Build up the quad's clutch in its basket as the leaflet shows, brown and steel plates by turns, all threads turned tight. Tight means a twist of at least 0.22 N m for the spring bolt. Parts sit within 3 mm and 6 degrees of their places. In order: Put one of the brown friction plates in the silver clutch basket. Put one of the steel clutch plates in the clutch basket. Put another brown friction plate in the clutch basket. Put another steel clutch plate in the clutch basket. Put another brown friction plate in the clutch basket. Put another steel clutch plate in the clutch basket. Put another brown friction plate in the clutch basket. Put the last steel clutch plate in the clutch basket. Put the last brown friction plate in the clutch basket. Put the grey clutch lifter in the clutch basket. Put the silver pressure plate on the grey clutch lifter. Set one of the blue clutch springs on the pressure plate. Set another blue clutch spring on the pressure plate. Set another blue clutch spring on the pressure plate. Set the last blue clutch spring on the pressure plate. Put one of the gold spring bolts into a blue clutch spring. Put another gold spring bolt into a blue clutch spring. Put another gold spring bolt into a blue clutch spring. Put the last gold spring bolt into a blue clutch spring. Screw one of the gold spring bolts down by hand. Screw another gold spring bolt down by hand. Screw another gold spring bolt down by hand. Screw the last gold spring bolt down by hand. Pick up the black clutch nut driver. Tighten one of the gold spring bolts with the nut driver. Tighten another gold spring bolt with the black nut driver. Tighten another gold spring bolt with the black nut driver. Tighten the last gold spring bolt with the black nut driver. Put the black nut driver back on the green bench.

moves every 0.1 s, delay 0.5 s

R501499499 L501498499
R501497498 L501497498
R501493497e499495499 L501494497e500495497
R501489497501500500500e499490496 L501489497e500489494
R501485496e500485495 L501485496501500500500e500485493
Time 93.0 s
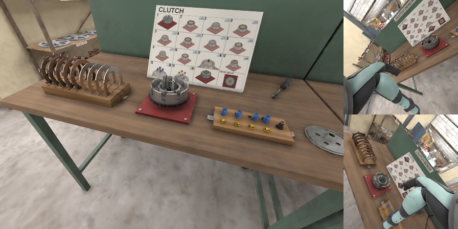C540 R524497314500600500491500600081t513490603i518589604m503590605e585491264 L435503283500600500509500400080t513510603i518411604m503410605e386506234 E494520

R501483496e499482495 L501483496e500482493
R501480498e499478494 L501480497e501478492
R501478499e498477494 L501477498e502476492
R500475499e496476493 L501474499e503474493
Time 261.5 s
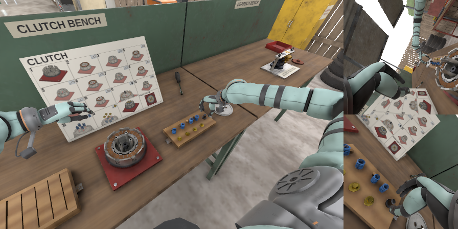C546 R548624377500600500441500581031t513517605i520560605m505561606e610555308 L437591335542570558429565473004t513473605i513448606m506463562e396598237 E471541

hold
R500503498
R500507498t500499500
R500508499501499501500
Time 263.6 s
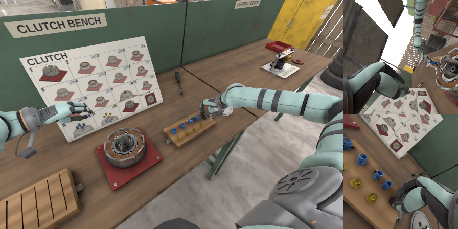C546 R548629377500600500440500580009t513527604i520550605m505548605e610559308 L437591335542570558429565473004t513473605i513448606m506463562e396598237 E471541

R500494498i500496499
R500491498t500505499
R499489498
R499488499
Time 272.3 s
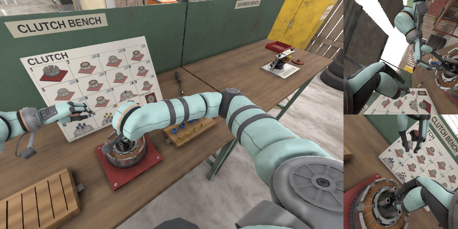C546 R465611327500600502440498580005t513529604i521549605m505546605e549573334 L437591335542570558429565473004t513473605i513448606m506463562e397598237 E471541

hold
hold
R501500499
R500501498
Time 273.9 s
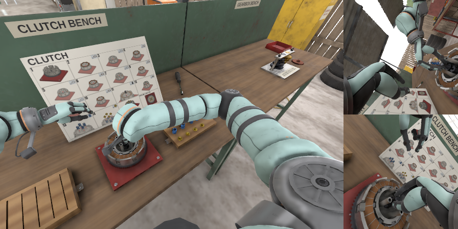C546 R465612327500600502440498580006t513529604i520549605m505546606e549575334 L437591335542570558429565473004t513473605i513448606m506463562e397598237 E471541

R501505500
R501505499i499495499
R501504499t501507498i499494498
Rt500506499
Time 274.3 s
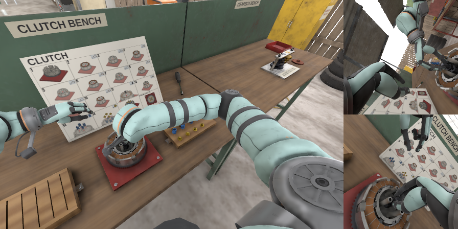C546 R465613327500600502441498580006t513529604i520549605m506546605e549575334 L437591335542570558429565473004t513473605i513448606m506463562e397598237 E471541

hold
Rt501507498
Rt501508498i499494498m500498500
Rt501506498i499495498
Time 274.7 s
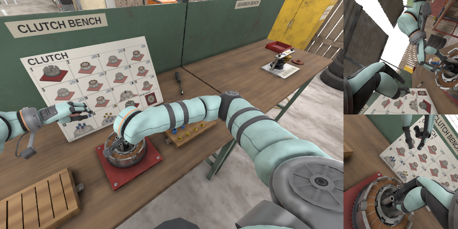C546 R465615327500600502441498580006t513529604i520550606m506546605e549576333 L437591335542570558429565473004t513473605i513448606m506463562e397598237 E471541

Rt500502500i500498500m500499500
Rt500499500i500501500m500501500
Rt500498500i500501500m500502500
Rt500498500i500502500m500503500
Rt500498500i500503500m500503500
Rt500496500i500505500m500507500
Rt500497500i500505500m499508500
Rm499508500
Ri500501500m499506500
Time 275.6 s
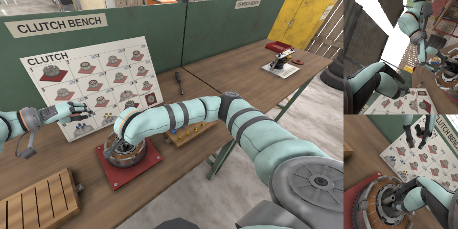C546 R465615327500600502441498580008t513527605i520550606m506547605e549576333 L437591335542570558429565473004t513473605i513448606m506463562e397598237 E471541

R501497500
R501491500i500499500
R501484500
R504480501
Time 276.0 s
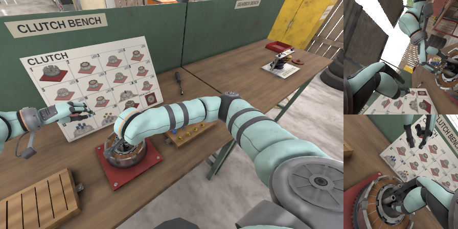C546 R465616327500600502441498580017t512524605i520555606m506553605e549577333 L437591335542570558429565473004t513473605i513448606m506463562e397598237 E471541

R509479504500499500500t500497500i500503500m500502500
R519478511500498500500t500491500i500509500m499506500
R530479517500498500500t500489500i500511500m499507499
R537484522499498500500m500505500e543491497
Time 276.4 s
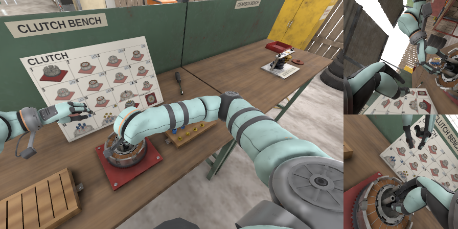C546 R465614327500600502440498580021t512524605i520556606m505558605e549576333 L437591335542570558429565473004t513473605i513448606m506463562e397598237 E471541

R540488526499497500500
R542491527500497500500
R542493527500498499500
R542495527500498499500
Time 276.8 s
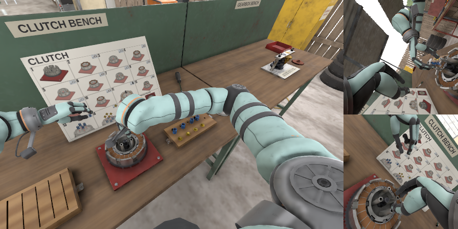C546 R469606329500600502439498579027t512521605i520558606m505562605e554570335 L437591335542570558429565473004t513473605i513448606m506463562e397598237 E471541

R543497527500498500500
R543498527500498500500
R543499527500498499500
R542500527500498499500
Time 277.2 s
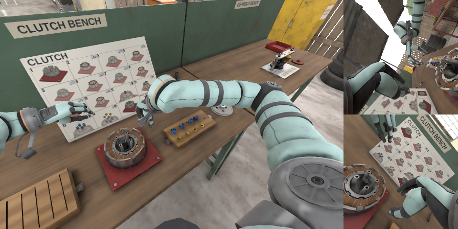C546 R485600341499600501436498577042t512513605i520567606m505567605e575565332 L437591335542570558429565473004t513473605i513448606m506463562e397598237 E471541

R542500527501498500500
R542501527501498500500
R542503527500498499500
R542504526500498499500
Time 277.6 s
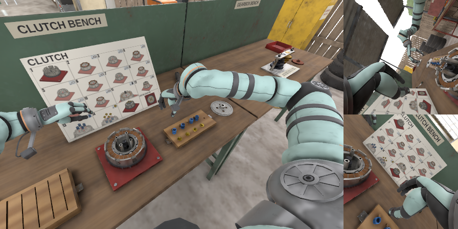C546 R504599353499600501433499574042t512512605i520567606m505567605e594558323 L437591335542570558429565473004t513473605i513448606m506463562e397598237 E471541

R542505526500497499500
R542506526
R542508526501498499500
R541509526501497500500
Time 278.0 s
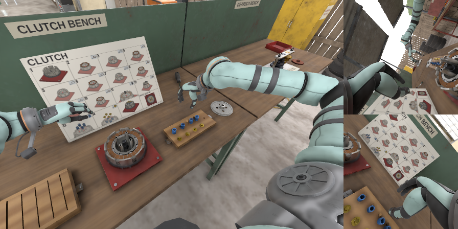C546 R523600366499600501431499572042t512512605i520567606m505567605e605550314 L437591335542570558429565473004t513473605i513448606m506463562e396598237 E471541

R540511526500497500500
R539514524500498499500
R537516523501498499500
R533517520501498499500
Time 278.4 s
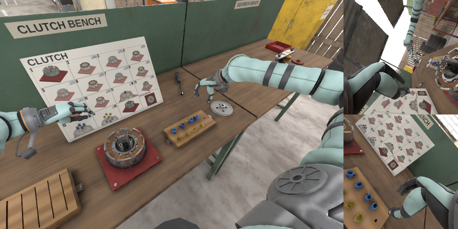C546 R542603378500600500429500570042t512512605i520567606m505567605e609547309 L436591335542570558429565473004t513473605i513448606m506463562e396598237 E471541

R527518517500498499500
R520520513500498498500
R515521509501498498500
R511522507
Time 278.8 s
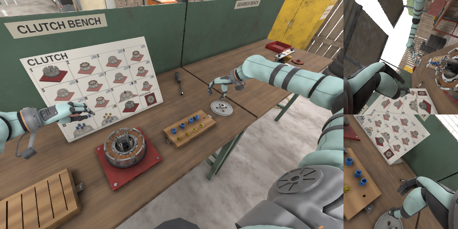C546 R560609390499600500426499567042t512512605i520567606m505567605e609554310 L436591335542570558429565473004t513473605i513448606m506463562e396598237 E471541

R508522505500499500500
R504514502
R501506499
hold
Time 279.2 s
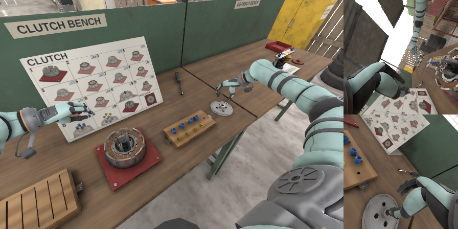C546 R573618399499600500424500565042t512512605i520567606m505567605e604564314 L436591335542570558429565473004t513473605i513448606m506463562e396598237 E471541

R499499498
hold
hold
hold
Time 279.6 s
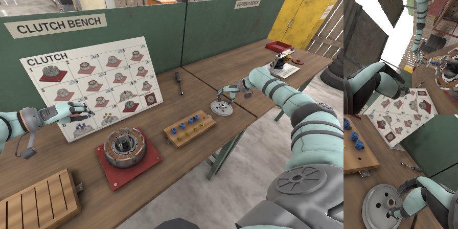C546 R577627401499600500423499564042t512512605i520567606m505567605e599571317 L436591335542570558429565473004t513473605i513448606m506463562e396598237 E471541

hold
hold
R499497497
hold
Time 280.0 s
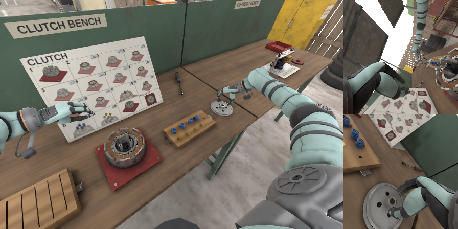C546 R577628401500600500423500564042t512512605i520567606m505567605e599571317 L436591335542570558429565473004t513473605i513448606m506463562e396598237 E471541

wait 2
R499502499
R500507499
R500508498
R500507498500501499500
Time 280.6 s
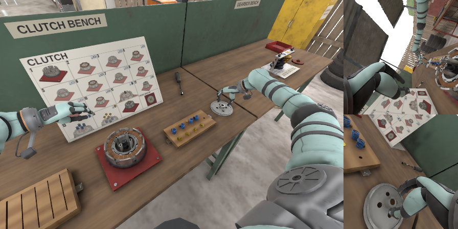C546 R577628401500600500423500564042t512512605i520567606m505567605e599571317 L436591335542570558429565473004t513473605i513448606m506463562e396598237 E471541

R500505498
R499504498
R499502498
hold
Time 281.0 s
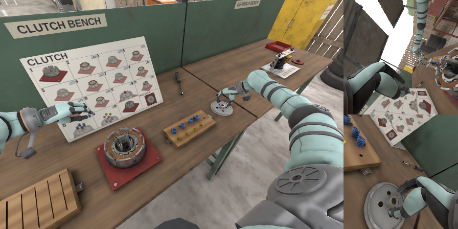C546 R577631401499600500423500564042t512512605i520567606m505567605e599572317 L436591335542570558429565473004t513473605i513448606m506463562e396598237 E471541

hold
Rt500504500i500497500m500497500
Rt500506500i500494500m500495500
Rm500495500
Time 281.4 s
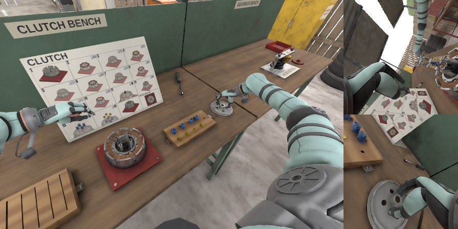C546 R577634401500600500423500564042t512512605i520567606m505567605e598574317 L436591335542570558429565473004t513473605i513448606m506463562e396598237 E471541

Rt500505500i500493500m500495500
Rt500504500i500493500m500495500
Rt500504500i500493500m500495500
Rt500504500i500493500m500495500
Rt500505500i500493500m500495500
Rt500503500i500498499m500495500
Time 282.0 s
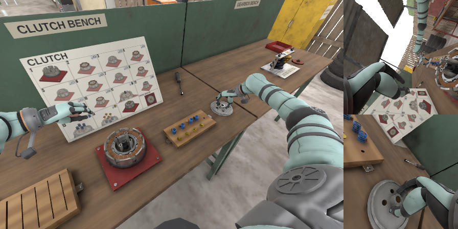C546 R577634401500600500423500564033t512517605i520562606m505563605e598574317 L436591335542570558429565473004t513473605i513448606m506463562e396598237 E471541

Rt500500499m500495500
Rt500503499i499495498m500499499
Rt501511497i499491498m500497498
Rt502519495i498489497m500494497
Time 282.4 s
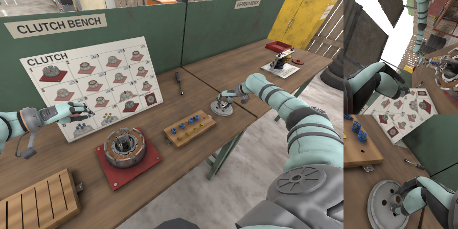C546 R577634401500600500423500564022t513521605i520555606m505557605e598574317 L436591335542570558429565473004t513473605i513448606m506463562e396598237 E471541

Rt502523493i498488497m500492497
R500496499i498488496
R500490499t503521493i498487496
R499481498t503517495i498488496m499494497
